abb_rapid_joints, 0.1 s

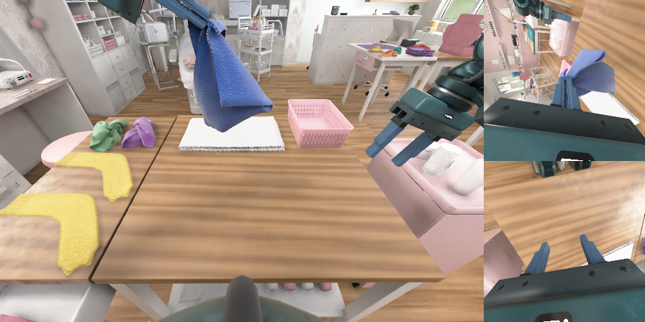R joints 97 70 -78 103 -67 95 -142, 424 -296 1035, 1 34 -94, 0 94 34, 60. L joints 110 42 -69 90 123 -69 65, 484 65 1259, 25 -79 -55, 0 57 -82, 3. Torso joints 341. Base. Head 0 40. Camera 114 0 1279, 77 0 -64, 0 -100 0
T_ROB_R: MoveAbsJ [97.5,69.5,-78.3,102.8,-67.1,95.2,-141.7], vmax, fine, tool0;
T_ROB_R: g_MoveTo 59.6;
T_ROB_L: MoveAbsJ [109.8,42.2,-69.2,89.5,122.6,-68.9,64.7], vmax, fine, tool0;
T_ROB_L: g_MoveTo 3.0;
Set_torso [341.3];
Set_base [0.0,0.0,0.0];
Set_head [0.1,40.1];

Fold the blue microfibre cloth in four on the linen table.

T_ROB_R: MoveAbsJ [97.0,70.1,-78.3,103.4,-67.2,94.8,-141.9], vmax, fine, tool0;
T_ROB_L: MoveAbsJ [109.7,42.2,-69.0,89.7,122.6,-68.6,64.9], vmax, fine, tool0;
T_ROB_L: g_MoveTo 0.0;
Set_base [0.2,0.0,0.0];
